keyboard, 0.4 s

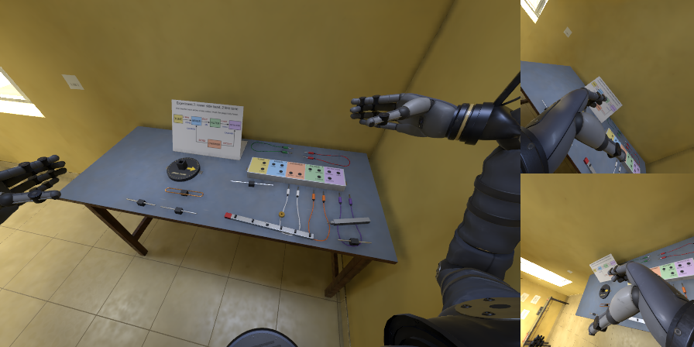R 208 187 359, -98 18 12, 15 17 97, 96, tips 15 -12 123, 20 106 124, 4 96 125, -13 102 122, -28 103 103. L -395 264 251, 79 11 60, 61 -4 -79, 96, tips 15 12 123, 21 -106 124, 4 -106 125, -13 -107 122, -28 -104 102. Base. Head -12 45. Camera 755, 0 71 70, 100 0 0

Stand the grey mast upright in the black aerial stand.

R> x24 index -2 0 0 middle 2 -30 -41 ring 2 -46 -54 little 6 -58 -46
